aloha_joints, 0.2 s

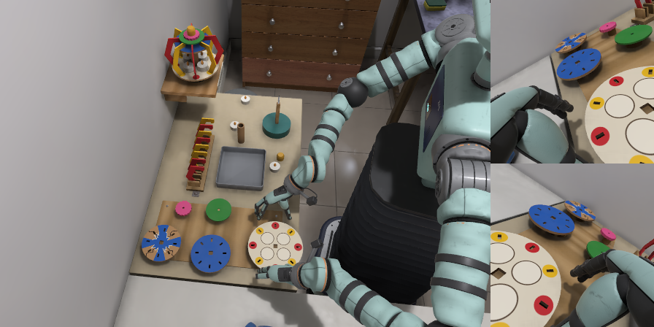R joints 60 -4 -77 67 37 -64 103, 407 221 59, -9 30 -95, 96 28 0, 81, tips 13 -8 104, 18 84 106, 3 87 105. L joints -8 77 -29 117 28 -38 99, 352 387 60, 10 -29 -95, -94 -35 0, 81, tips 13 8 104, 18 -87 105, 4 -87 105. Torso joints 316. Base. Camera 319 754 1082, 19 -55 -81, -95 -31 0
[-0.147, 1.350, -0.498, 2.035, 0.485, -0.663, 1.722, 1.00, 0.013, 0.008, 0.104, 0.018, -0.087, 0.105, 0.004, -0.087, 0.105, 1.042, -0.073, -1.350, 1.162, 0.645, -1.114, 1.799, 1.00, 0.013, -0.008, 0.104, 0.018, 0.084, 0.106, 0.003, 0.087, 0.105, 0.316, 0.000, 0.000, 0.000]

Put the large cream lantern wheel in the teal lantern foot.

[-0.143, 1.328, -0.507, 2.016, 0.471, -0.656, 1.712, 1.00, 0.013, 0.008, 0.104, 0.018, -0.087, 0.105, 0.003, -0.087, 0.105, 1.044, -0.079, -1.372, 1.140, 0.637, -1.088, 1.808, 1.00, 0.013, -0.008, 0.104, 0.018, 0.087, 0.105, 0.003, 0.087, 0.105, 0.315, 0.000, 0.000, 0.000]
